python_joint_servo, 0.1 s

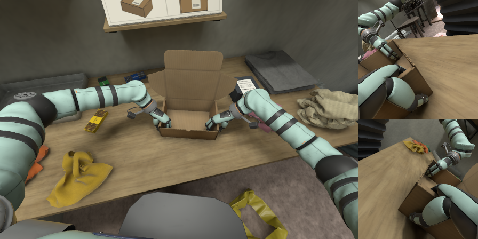R joints 44 38 -39 84 118 -89 -26, 448 -111 824, -21 8 -97, 1 100 8, 14, tips 12 32 104, 17 58 104, 3 60 104. L joints 66 49 -78 83 136 -67 -40, 434 118 816, -26 2 -97, 7 100 0, 3, tips 13 -29 104, 20 -45 104, 4 -44 104. Torso joints 258. Base. Head 6 49. Camera 127 7 1372, 56 6 -83, 10 -100 -1
right.servo_j([0.762, 0.657, -0.689, 1.462, 2.058, -1.554, -0.462])
right.gripper.move(0.014)
right.move_thumb(0.012, 0.032, 0.104)
right.move_index(0.017, 0.058, 0.104)
right.move_middle(0.003, 0.060, 0.104)
left.servo_j([1.147, 0.847, -1.362, 1.456, 2.380, -1.169, -0.706])
left.gripper.move(0.003)
left.move_thumb(0.013, -0.029, 0.104)
left.move_index(0.020, -0.045, 0.104)
left.move_middle(0.004, -0.044, 0.104)
torso.move(0.258)
base.move(0.000, 0.000, 0.000)
head.move(0.099, 0.861)

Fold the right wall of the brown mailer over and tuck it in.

right.servo_j([0.720, 0.654, -0.640, 1.449, 2.106, -1.531, -0.534])
right.gripper.move(0.001)
right.move_thumb(0.016, 0.058, 0.092)
right.move_index(0.017, 0.045, 0.101)
right.move_middle(0.003, 0.056, 0.103)
left.servo_j([1.146, 0.845, -1.362, 1.453, 2.384, -1.172, -0.707])
left.gripper.move(0.000)
left.move_thumb(0.016, -0.056, 0.090)
left.move_index(0.017, -0.035, 0.099)
left.move_middle(0.004, -0.038, 0.102)
head.move(0.101, 0.859)
